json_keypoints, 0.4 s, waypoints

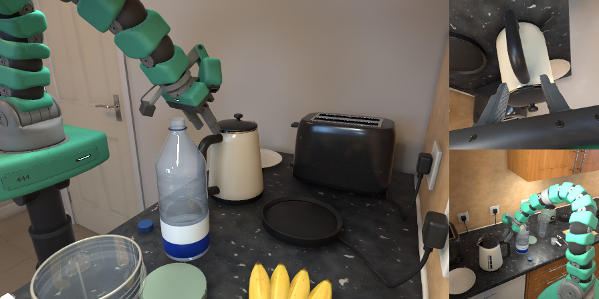R 528 161 216, 12 56 -82, -97 22 1, 49. Camera 906 -371 385, -49 80 -33, 86 52 -2
{"arm": {"points": [514.5, 93.7, 314.5, 562.1, 153.4, 215.7, 494.9, 168.8, 216.7]}}

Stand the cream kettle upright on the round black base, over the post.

{"arm": {"points": [519.0, 117.6, 231.2, 567.2, 177.2, 132.6, 499.9, 192.5, 133.1]}}
